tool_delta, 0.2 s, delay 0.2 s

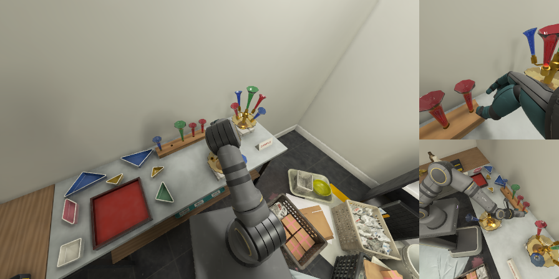R 23 641 654, -67 68 30, 39 -3 92, 20, tips 12 17 104, 13 62 105, 6 37 62. Camera 769, 2 76 65, 100 -3 0

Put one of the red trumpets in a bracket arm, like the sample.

R507514541493496511501t500500500i500499500m500500499
